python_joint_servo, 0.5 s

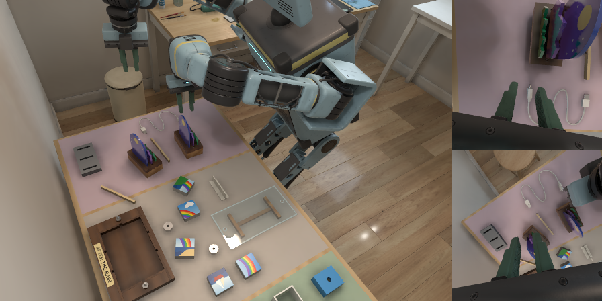R joints 145 5 -101 58 -62 98 -28, 569 -28 282, 0 0 -100, -99 17 0, 20. L joints 135 1 -106 97 -73 84 2, 406 -28 90, 0 20 -98, 100 1 0, 29. Torso joints 401. Base. Camera 638 787 813, -30 -60 -74, -93 36 9
right.servo_j([2.531, 0.085, -1.763, 1.011, -1.086, 1.708, -0.489])
right.gripper.move(0.020)
left.servo_j([2.350, 0.017, -1.846, 1.697, -1.280, 1.474, 0.031])
left.gripper.move(0.029)
torso.move(0.401)
base.move(0.000, 0.000, 0.000)

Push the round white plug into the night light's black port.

right.servo_j([2.530, 0.088, -1.760, 1.009, -1.085, 1.704, -0.492])
left.servo_j([2.289, -0.097, -1.884, 1.504, -1.267, 1.487, 0.114])
